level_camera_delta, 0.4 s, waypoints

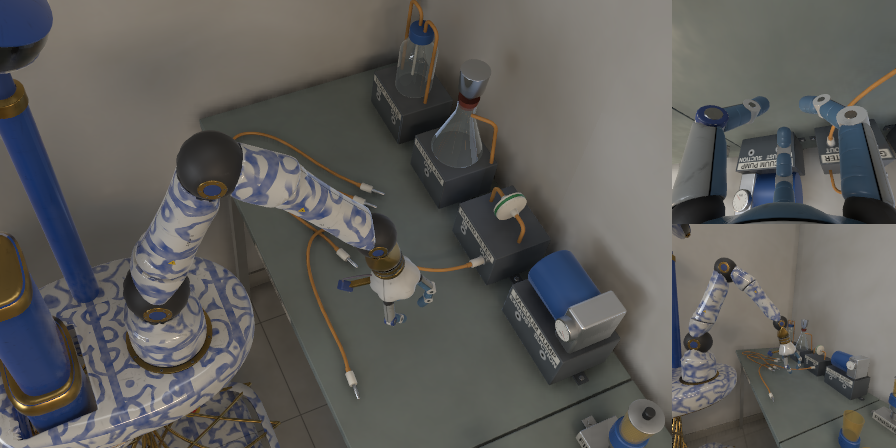R 187 1344 760, 32 95 3, 40 -16 90, 38, tips 0 -27 146, 24 14 147, -23 14 147. Base. Camera 1440, 3 82 57, 100 -4 0

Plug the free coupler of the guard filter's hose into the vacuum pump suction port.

R445512445498549510501t500500500i500500500m499500500 B500500500
